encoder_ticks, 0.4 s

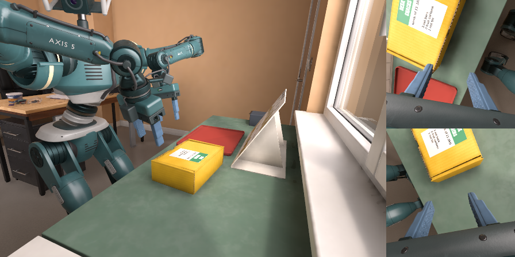R joints 117 52 -124 105 121 -61 -36, 450 -189 187, -1 37 -93, 97 -23 -10, 60. L joints 106 27 -104 125 86 -78 13, 361 56 171, 21 0 -98, -97 -8 -21, 60. Torso joints 353. Base. Camera 766 -631 380, -38 87 -30, 91 41 3
3384,2639,642,3240,3427,1358,1639,60,3253,2350,865,3470,3021,1162,2200,60,353,0,0,2048

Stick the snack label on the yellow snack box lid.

done
